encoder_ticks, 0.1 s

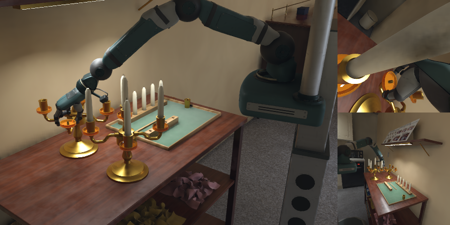R joints -24 60 72 5 -27, 728 297 944, 25 -19 -95, 70 72 3, 33, tips 15 15 124, 15 80 125, 7 45 62. Torso joints 735. Base. Camera -34 1277 1503, 33 -86 -40, -93 -36 2
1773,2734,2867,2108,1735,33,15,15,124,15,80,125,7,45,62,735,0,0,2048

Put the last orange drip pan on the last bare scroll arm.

1773,2734,2867,2109,1735,18,15,25,123,16,70,124,7,45,62,735,0,0,2048
